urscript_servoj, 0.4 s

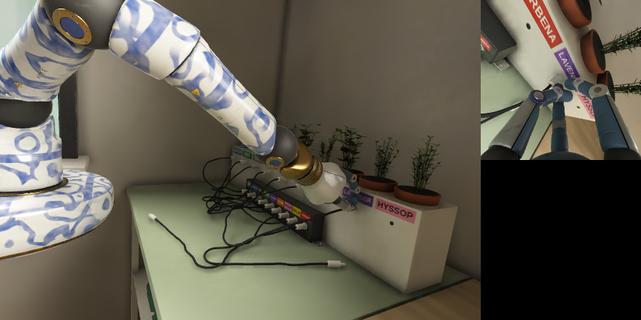R joints 69 65 55 94 -6 -6 7, 698 -261 141, 87 5 -50, 29 -86 43, 6, tips 0 12 133, 14 8 147, -3 -4 150. Torso joints 509. Base. Camera 213 -676 321, 44 88 -17, 90 -43 8
servoj([1.2083, 1.1429, 0.9620, 1.6405, -0.1114, -0.1016, 0.1174])
rq_move(244)
set_thumb([0.000, 0.012, 0.133])
set_index([0.014, 0.008, 0.147])
set_middle([-0.003, -0.004, 0.150])
set_torso([0.509])
set_base([0.000, 0.000, 0.0000])

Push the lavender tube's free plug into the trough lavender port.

servoj([1.2428, 1.1372, 0.9752, 1.6909, -0.1199, -0.1147, 0.1137])
rq_move(247)
set_thumb([0.000, 0.002, 0.138])
set_index([0.013, 0.008, 0.146])
set_middle([0.008, -0.010, 0.143])
set_base([0.000, 0.000, 0.0001])
